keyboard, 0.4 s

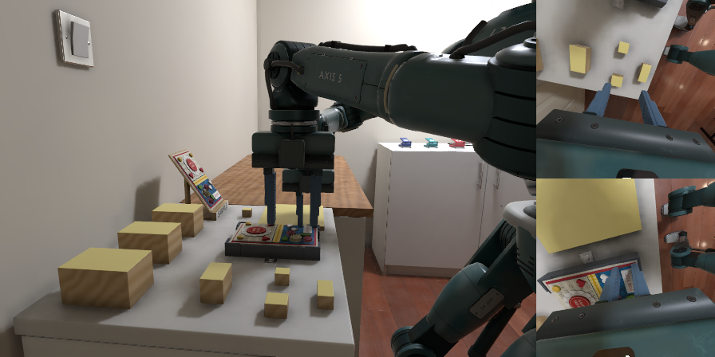R 88 250 767, 0 100 0, 99 0 -14, 21. L 35 153 496, 0 100 0, 99 0 -13, 50. Base. Camera 291, 0 19 98, 100 0 0

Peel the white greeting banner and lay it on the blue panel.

R> r6
